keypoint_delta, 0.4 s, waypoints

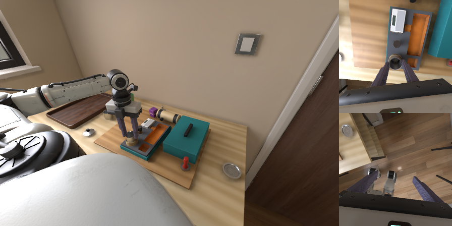R 309 275 -63, 0 100 0, 58 0 -81, 128. L -179 424 446, 0 100 0, 98 0 -21, 46. Base. Head 54 34. Camera 1277, 0 57 82, 100 0 0

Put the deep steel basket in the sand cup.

L500509500492500501508500498 B500500500 E499500
